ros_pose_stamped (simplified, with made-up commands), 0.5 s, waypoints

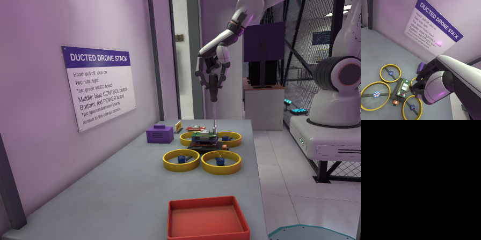R 489 70 1141, -1 -1 -100, 99 -12 -1, 24, tips 22 44 176, 33 89 177, 9 90 177, -14 61 80, -31 59 72. Base. Camera 383 887 1215, 28 -93 -25, -96 -27 -8
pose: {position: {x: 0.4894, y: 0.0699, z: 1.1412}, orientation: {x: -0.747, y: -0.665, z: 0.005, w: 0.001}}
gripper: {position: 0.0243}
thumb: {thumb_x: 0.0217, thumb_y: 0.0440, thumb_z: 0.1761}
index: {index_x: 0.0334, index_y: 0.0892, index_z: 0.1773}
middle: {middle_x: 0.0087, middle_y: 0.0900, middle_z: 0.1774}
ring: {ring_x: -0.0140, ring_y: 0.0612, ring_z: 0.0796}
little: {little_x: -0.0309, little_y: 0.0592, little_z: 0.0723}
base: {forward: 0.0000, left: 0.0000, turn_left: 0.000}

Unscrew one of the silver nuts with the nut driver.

pose: {position: {x: 0.4902, y: 0.0688, z: 1.1437}, orientation: {x: -0.593, y: -0.805, z: 0.000, w: -0.001}}
gripper: {position: 0.0095}
thumb: {thumb_x: 0.0227, thumb_y: 0.0589, thumb_z: 0.1722}
index: {index_x: 0.0323, index_y: 0.0819, index_z: 0.1756}
middle: {middle_x: 0.0085, middle_y: 0.0824, middle_z: 0.1746}
ring: {ring_x: -0.0142, ring_y: 0.0616, ring_z: 0.0793}
little: {little_x: -0.0303, little_y: 0.0592, little_z: 0.0723}
base: {forward: 0.0001, left: -0.0002, turn_left: 0.000}
